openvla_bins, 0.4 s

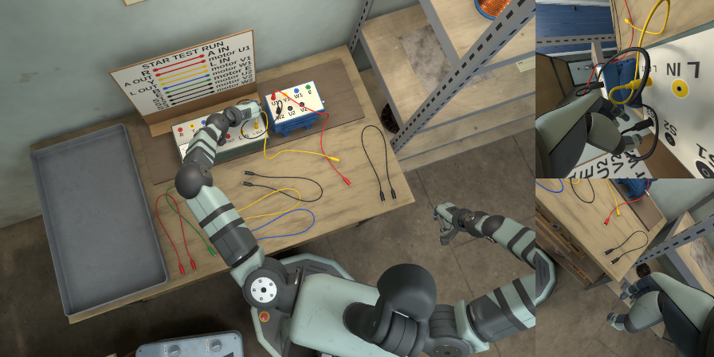R 529 140 1299, 8 54 84, -26 -80 54, 17, tips 13 19 104, 12 60 105, 6 36 62, -8 34 55. L -60 -245 1412, -4 -52 86, -100 5 -1, 17, tips 13 -19 104, 13 -60 105, 6 -37 62, -9 -34 55. Base. Camera 2268, 0 -24 -97

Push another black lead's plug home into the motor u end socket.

128 128 128 128 128 128 54 128 128 128 128 128 128 128 128 128 128 128 128 129 146 104 128 128 128 56 128 128 128 128 128 128 128 128 128 128 128 128 128 128 128
